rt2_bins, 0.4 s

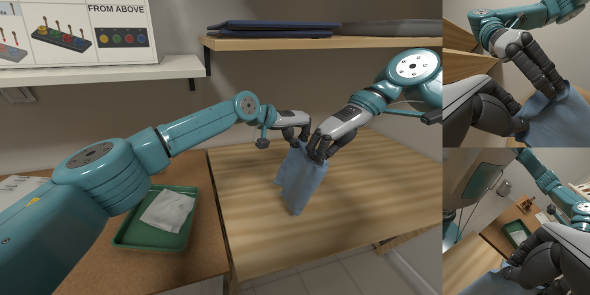R 399 -320 297, 0 5 -100, -2 100 5, 0, tips 15 36 124, 20 48 125, 4 47 125. L 476 -318 294, 1 -50 -86, -1 86 -50, 0, tips 16 -38 126, 21 -53 126, 5 -49 126. Base. Head -12 38. Camera 178 -18 552, 77 -16 -62, -21 -98 0

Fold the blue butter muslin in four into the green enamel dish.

0 128 116 127 128 128 128 255 128 128 128 128 128 128 128 128 128 128 116 127 128 128 130 255 128 128 128 128 128 128 128 128 128 128 128 128 128 128
